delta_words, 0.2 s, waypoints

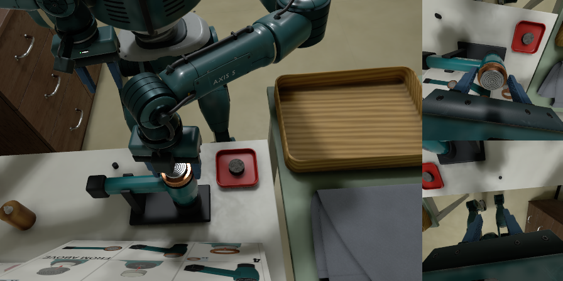R -267 483 480, -1 100 0, -99 -1 -16, 46. L -115 545 298, 0 100 1, 100 0 -9, 68. Base. Camera 710, -8 83 56, 100 9 0

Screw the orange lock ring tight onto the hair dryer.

R right 0 tipright 1 L right 1 away 1 ccw 31 close 40 B500500500
